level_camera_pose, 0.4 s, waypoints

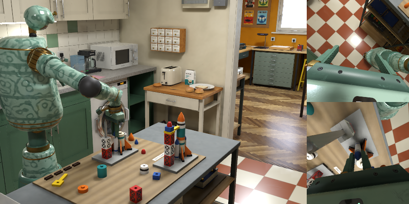R -200 626 1603, -1 100 0, -63 0 77, 21. L -609 489 2229, 50 87 -4, -8 0 -100, 110. Base. Camera 759, 0 27 96, 100 0 0
R450656651499600500437500577021 L348622807550587496492500400110 B500500500

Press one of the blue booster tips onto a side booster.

R450659651499600500437500577000
